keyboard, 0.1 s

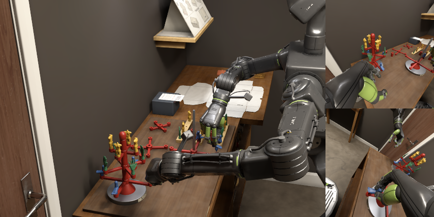R 174 800 1447, -1 100 0, -57 -1 -82, 2, tips 15 39 124, 23 55 125, 5 56 125, -10 42 56, -22 42 51. L 2 762 1154, 35 79 50, 82 0 -57, 22, tips 15 -21 124, 15 -73 125, 7 -43 74, -10 -40 66, -22 -39 60. Base. Camera 926, -1 42 91, 100 3 0

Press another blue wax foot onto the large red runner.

R> d1 x2
